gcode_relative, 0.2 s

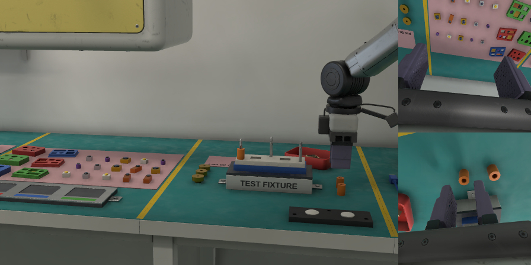R 469 -388 60, 0 0 -100, -100 0 0, 28. L 448 107 295, 0 0 -100, 0 100 0, 94. Base. Camera -658 -294 369, 96 18 -22, 18 -98 0

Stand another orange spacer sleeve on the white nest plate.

T1 G91 G1 X-0.3 Y-1.5 Z-14.5
